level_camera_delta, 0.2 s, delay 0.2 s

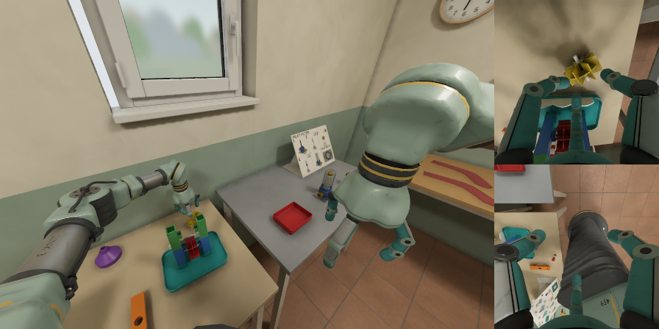R 188 278 196, 0 100 2, 11 2 -99, 104, tips 0 -60 147, 52 30 146, -52 30 147. L -273 582 561, 3 100 6, 49 -7 87, 44, tips 0 49 146, 18 -10 146, -18 -10 147. Base. Head 12 30. Camera 687, 0 50 87, 100 0 0

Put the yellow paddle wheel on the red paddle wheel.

R500500500t500499500i500500500m500500500 L501526502500500500499t500500500i500500500m500500500 B500500500 E500500
